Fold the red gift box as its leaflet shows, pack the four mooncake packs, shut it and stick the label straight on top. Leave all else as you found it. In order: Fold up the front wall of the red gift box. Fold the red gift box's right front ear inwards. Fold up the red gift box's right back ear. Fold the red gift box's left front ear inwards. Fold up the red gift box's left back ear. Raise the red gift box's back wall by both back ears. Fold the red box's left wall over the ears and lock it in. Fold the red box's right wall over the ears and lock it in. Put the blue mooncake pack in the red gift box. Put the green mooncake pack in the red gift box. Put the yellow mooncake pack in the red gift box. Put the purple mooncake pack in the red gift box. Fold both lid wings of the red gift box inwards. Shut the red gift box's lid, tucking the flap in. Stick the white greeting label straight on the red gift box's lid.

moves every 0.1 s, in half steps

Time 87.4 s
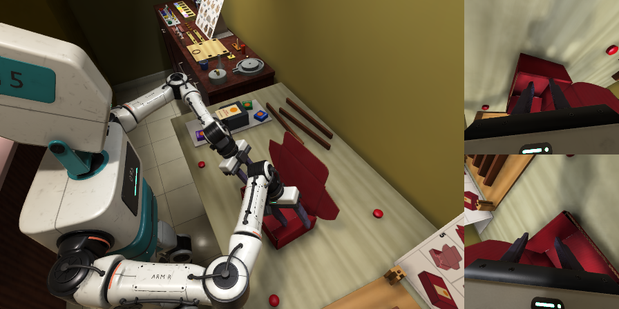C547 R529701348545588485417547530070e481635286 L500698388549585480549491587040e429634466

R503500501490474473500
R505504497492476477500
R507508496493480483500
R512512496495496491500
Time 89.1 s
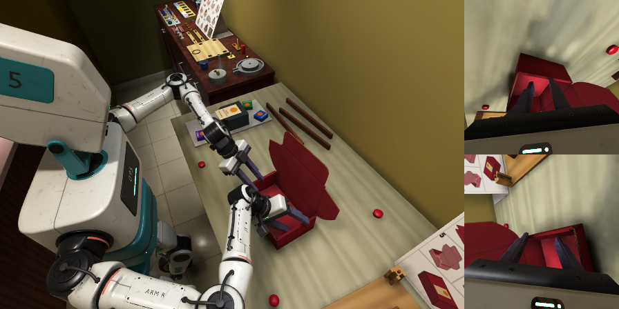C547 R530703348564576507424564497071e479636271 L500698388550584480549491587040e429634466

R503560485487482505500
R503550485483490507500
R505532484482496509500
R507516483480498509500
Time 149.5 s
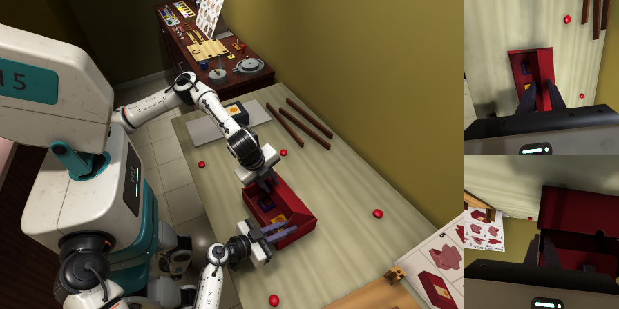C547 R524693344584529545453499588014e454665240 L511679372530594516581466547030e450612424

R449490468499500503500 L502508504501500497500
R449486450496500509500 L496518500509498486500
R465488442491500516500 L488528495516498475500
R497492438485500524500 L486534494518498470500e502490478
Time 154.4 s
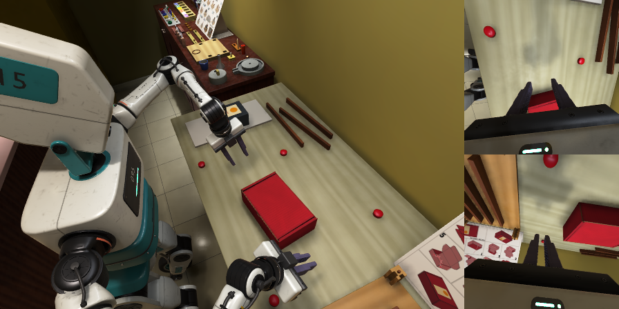C547 R531684312562570535451500587014e447640226 L482687415524596512584473548052e425617467

L466496597509504486500
L466496597508504485500
L466496597509504484500e395518549
L466496597510504485500e392520539
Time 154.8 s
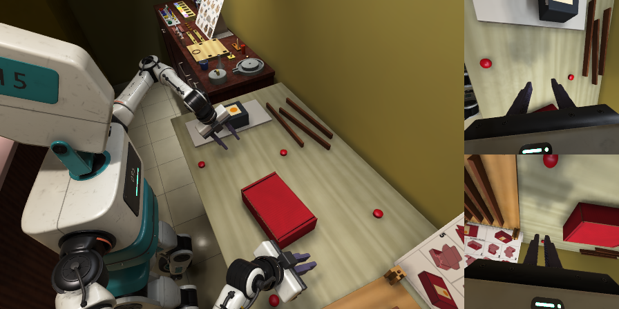C547 R531684312562570535451500587014e447640226 L475686436537592516581460543052e403621480

L466496597510502485500
L467496599509502484500
L466496597509504484468
L466496597508504485500
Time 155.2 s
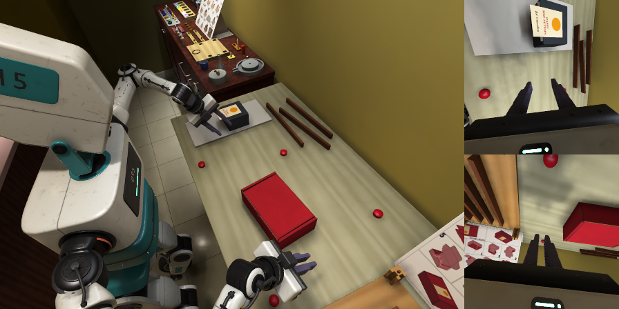C547 R531684312562570535451500587014e447640226 L467685457548585521577448537052e376630485

R500500500 L466496597508502485500
L466496597510502485500
L466496597510502485500e395540468
L466496597509502484500e401542459
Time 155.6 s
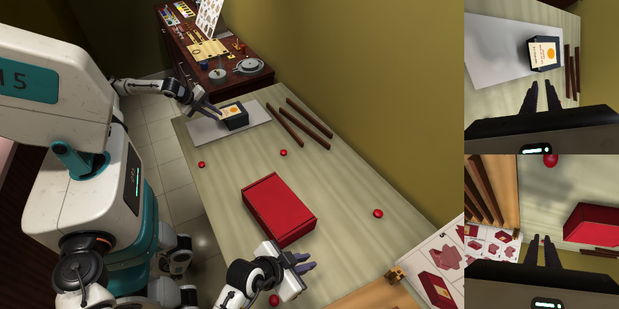C547 R531684312562570535451500587014e447640226 L460684479558578525571437532020e351638480

L467504595509504484500
L472530579509504486500
L479552554506502490500
L490538528
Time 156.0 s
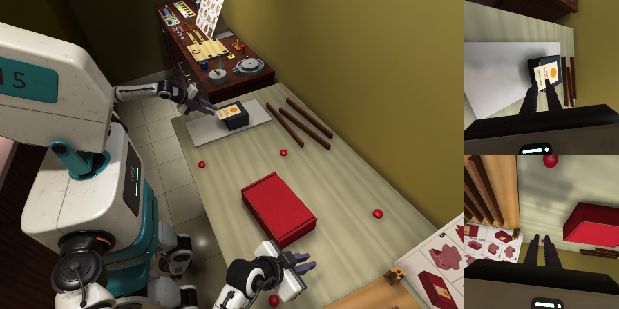C547 R531684312562570535451500587014e447640226 L455690493565571527565430527020e336643472

L496514509
L500502500
hold
L500504500
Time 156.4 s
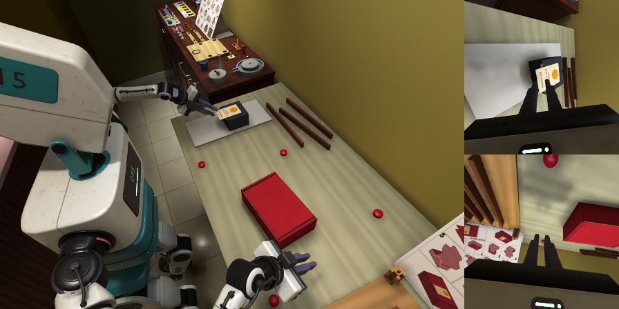C547 R531684312562570535451500587014e447640226 L454692494565570527565429527020e335643472

L500522500
L500540500e503506501
L508530502
L517510507
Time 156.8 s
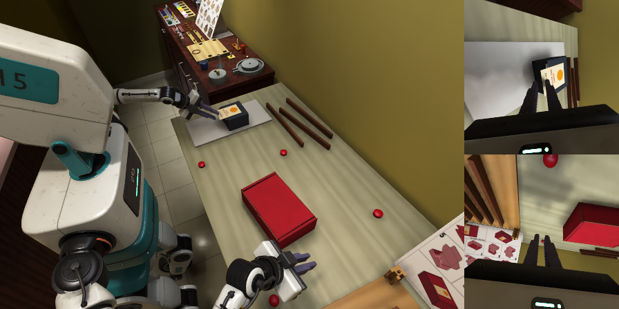C547 R531684312562570535451500587014e447640226 L455697495565570528565429527020e336644472

L524502510
L524500510
L514494506
L505488502
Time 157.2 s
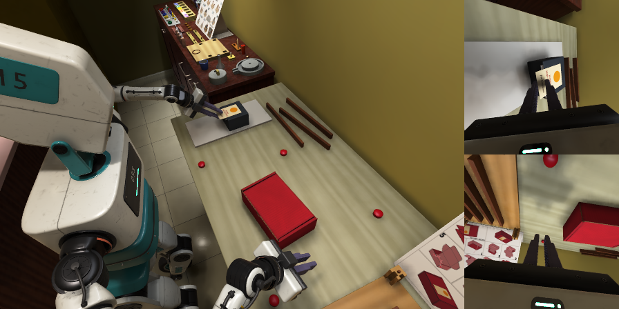C547 R531684312562570535451500587014e447640226 L459697496565571527565429527020e340643475

L501484502
L503484501
L503486501
L503488501
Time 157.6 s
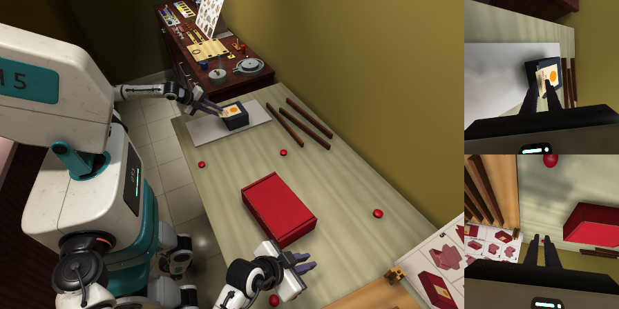C547 R531684312562570535451500587014e447640226 L460694496565571527565429527020e341642475

L503492501
hold
hold
L500500500500500500481
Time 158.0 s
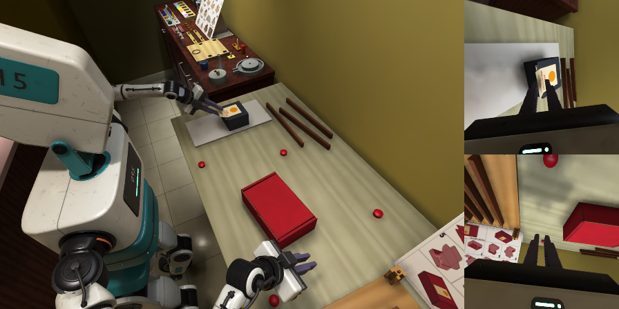C547 R531684312562570535451500587014e447640226 L460693497565571528565429527020e341642476

hold
hold
hold
L500496500
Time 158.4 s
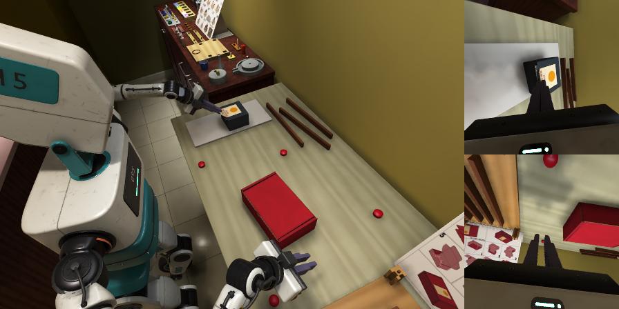C547 R531684312562570535451500587014e447640226 L460693497565570528565429527000e341642476

L507470505
L517440507e521502509
L524428503
L526430493
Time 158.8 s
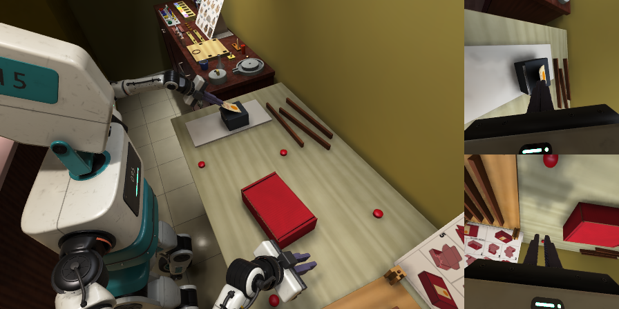C547 R531684312562570535451500587014e447640226 L464680497565571527565429527000e344642477

L528450463502498499500
L533468430501496497500
L534482410501498497500
R501500502498498501540 L533490405503498496500
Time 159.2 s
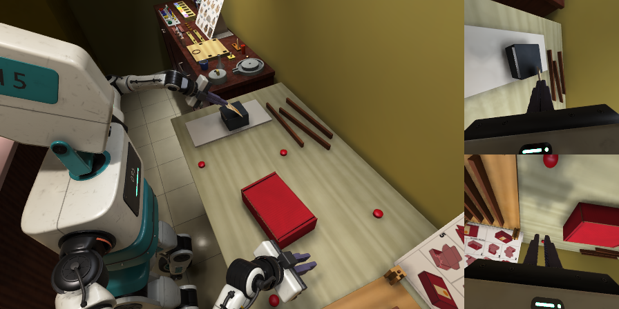C547 R531684312562570535451500587014e447640226 L470674484566570529564428528000e353638481

R500498516496484502540 L534492403502498495500
R501496531492470502540 L534492403500498496500
R501494536491464500540 L533492405
R501496536491462500540 L533494405501498497500
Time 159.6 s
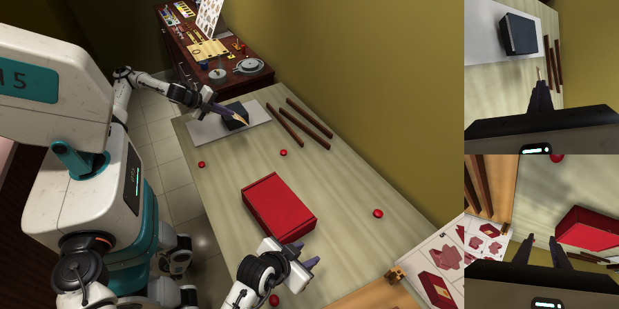C547 R531683318553573543433504574053e451640228 L478672461567567531561426528000e370631485

R499496537492462502528e527490522 L533496403e614454496
R501496536490462503500e529492525 L533498403501498497500e620454486
R500494534489464501500 L533500405501498497500e625462475
R498496535491464500500 L533506403501498497500e629470461
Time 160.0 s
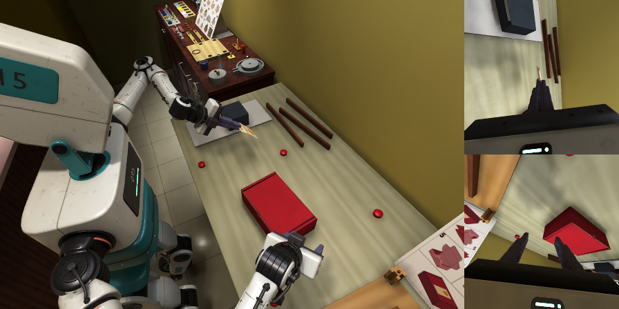C547 R531682326538577551415508552070e457639234 L485672440568565533559424528000e396622482

R498496535492462502500 L533504405500498496500e625470445
R499496532492462502500 L534504403500498496500
R499496532491464500500 L534504403501498497500
R499496532489464501500 L533504403501498497500
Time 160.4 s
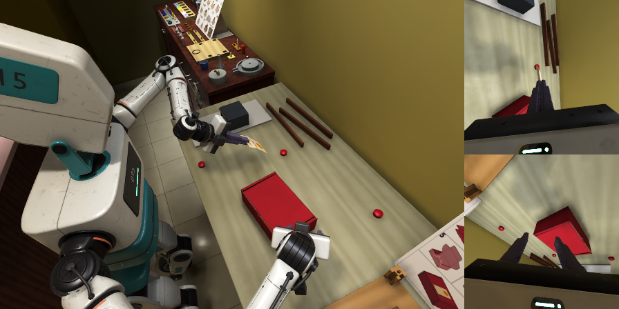C547 R531682334522581554404509526070e464639242 L493673419569563535556422529000e423617468

R499496532489464501500 L533504403501498497500
R497496533491464500500 L533504403501500497500e581496405
R498496530492462502500 L533504403501500497500e569496404
R500496530492462502500 L533504405503498496500e561502402
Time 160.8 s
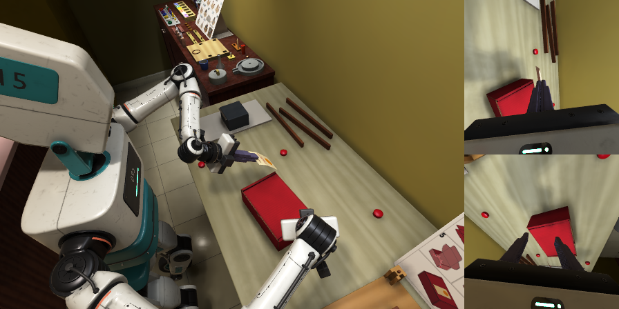C547 R530681340505585552400508497070e472638253 L500673398570561538554421529000e442617448

R500496530491464500500 L533504405e551506400
R498496530489464501500 L533504403501500497500
R498494530489464501500 L533504403500500496500
R500496530491464500500 L533504403500498496500
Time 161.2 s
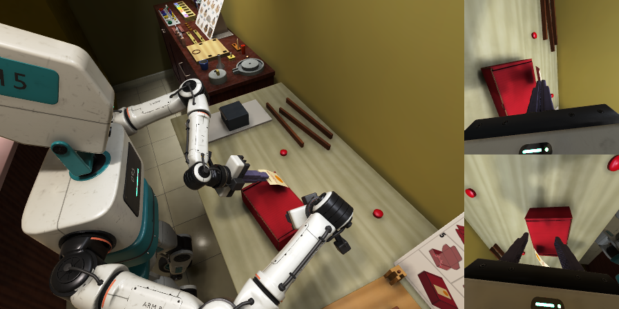C547 R530680347490589546405506469070e478635268 L507674377570559539552419529000e452619426

R501496527491464500500 L534504403502498495500
R500498525491466500500 L532504411
R500498516493480499500 L519502447e503504446
R501498506497494499500 L507500483e500494482
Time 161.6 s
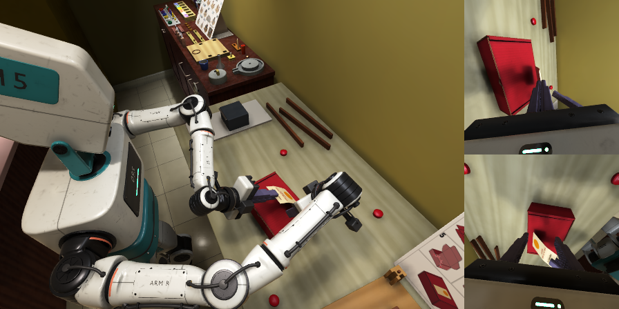C547 R530679351482591538413503451070e481632284 L512675362571557541550418528000e454622407

L502498499e500498500
Le500500504
hold
hold
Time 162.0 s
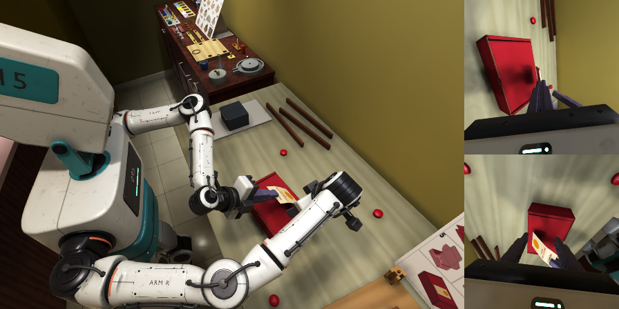C547 R530679351482591538413503451070e481631284 L513675361571557540550418528000e454621407

R500500500500500500460 L507518505503500496500
R500500500500500500460 L514536509503500494500
R500502500500500500460 L506538503
R498504505 L494532497
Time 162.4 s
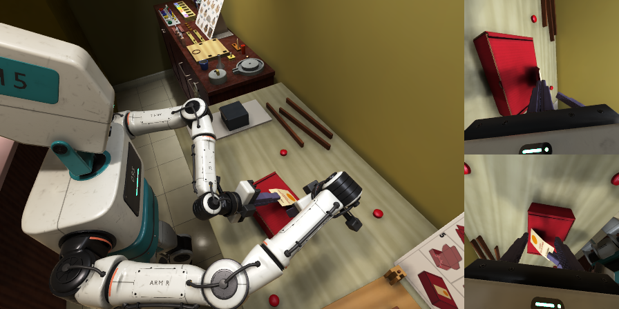C547 R530679352482591538413503451066e481631284 L514681362573555541547416527000e455625407

R489520526 L481534490
R480536551500500500472 L478540489
R470542571e501518522 L481544490
R465540571e501516522 L485544492
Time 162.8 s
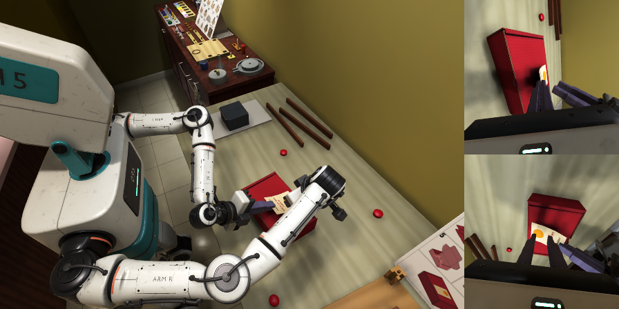C547 R525687363482591538413503451030e481635288 L510690360573555541547416527000e455630404

R470548554e500520518 L491540496
R484556534 L498534496
R494554514 L500520500
R499544503 L500506500500500500510
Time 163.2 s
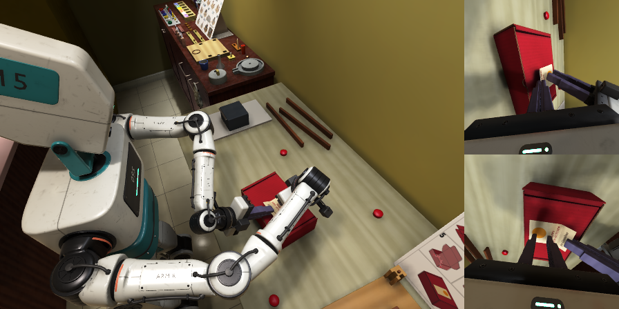C547 R522698370482591538413503451027e481640291 L509696360573554541547416527000e455634402

R502524499 L500504500500500500509
R502516499
R502516499498500501500 L500504500499500503500
hold
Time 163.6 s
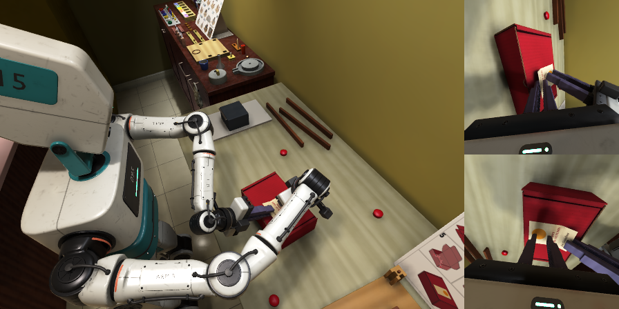C547 R522698370481590539413503451027e481641291 L509696359573554542547416527008e455634402

hold
L497496499
Re500504500 L484486491e499486494
R499514498 L464472483
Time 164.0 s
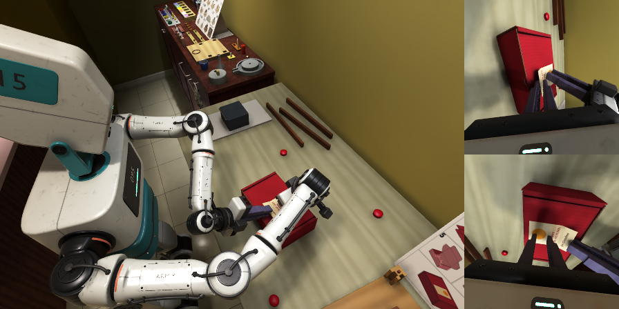C547 R522698370481590538413503451027e481641291 L506694358573554541548416527008e455633402

R495502496 L445460495
R485490490 L434454517500500500540e498446513
R454486473 L441456552500500500540e493414529
R429488461 L455464581500498500540e485400549
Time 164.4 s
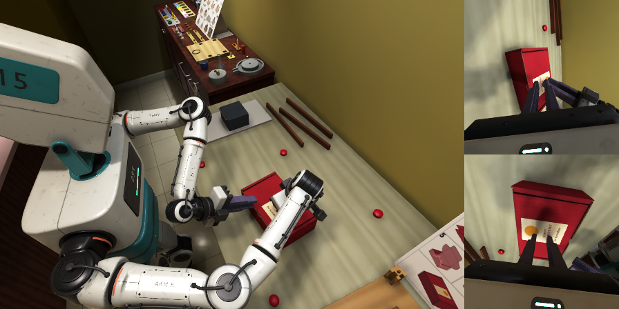C547 R515696366482591538413503451027e481640284 L493685365574554540547416527025e454622405

R447512469 L474476600500498500540e476398561
R480530488 L490484600501498502524e467406558
R495526498 L496492565e476442535
R499510498 L499498523
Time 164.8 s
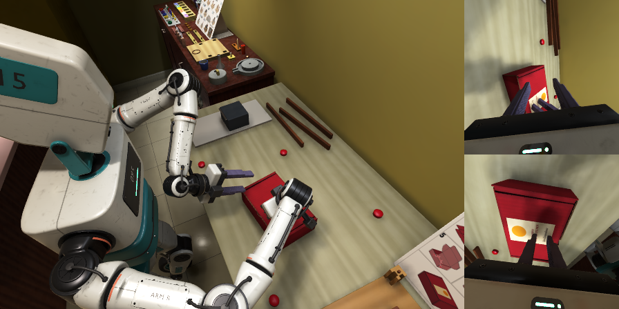C547 R510698363482591538413504451027e479642275 L491682381573554541547416527060e449604416

R502482487
R508448473498500501540
R519430454500500500540
R525440437500500500540
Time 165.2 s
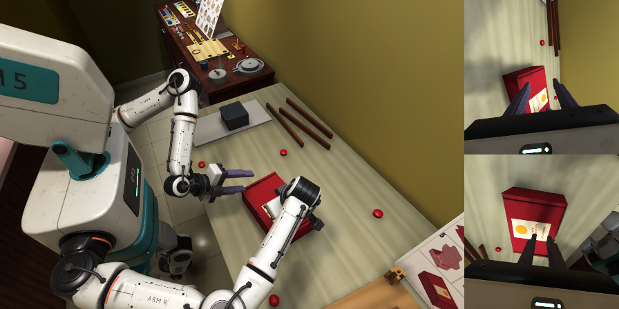C547 R513688355482591538413503451028e479638273 L491682381573555541548416527060e449604416

R531454427500500500540
R534460423500500500540
R533464421500500500540
R530466428500500500540e493478474
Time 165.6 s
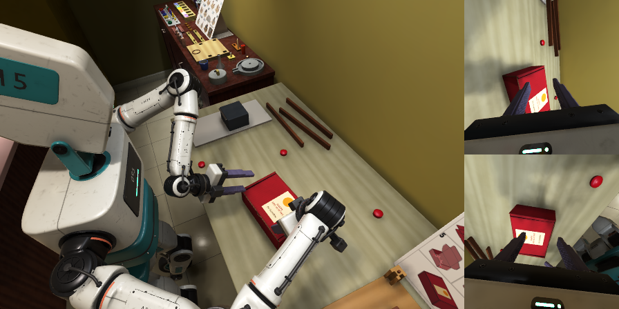C547 R519680341482591538413503451084e477635265 L491682381573555541548416527060e449604416

R518478457500500500540
R506494486500500500522
hold
hold
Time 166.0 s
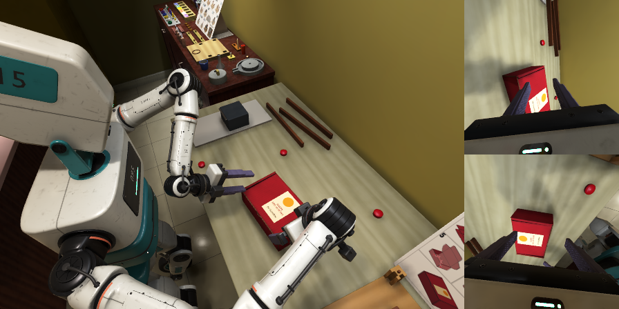C547 R521677335482590539413503451128e476633263 L491682381573555541548416527060e449603415

R500500500
hold
hold
hold
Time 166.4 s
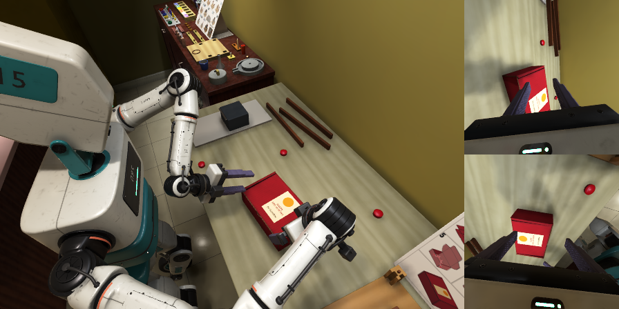C547 R521677335482591538413503451128e476633263 L491682381573555541548416527060e449603415

hold
hold
hold
hold
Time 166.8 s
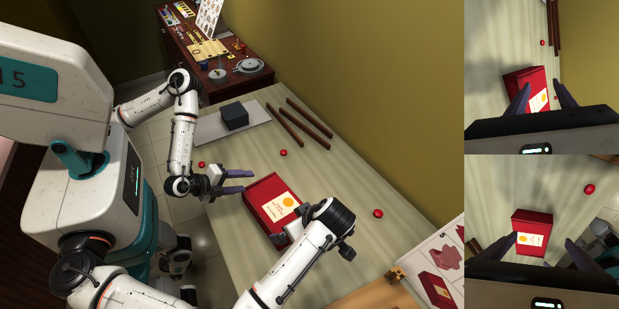C547 R521677335482591538413503451128e476633263 L491682381573555541548416527060e449603415

done
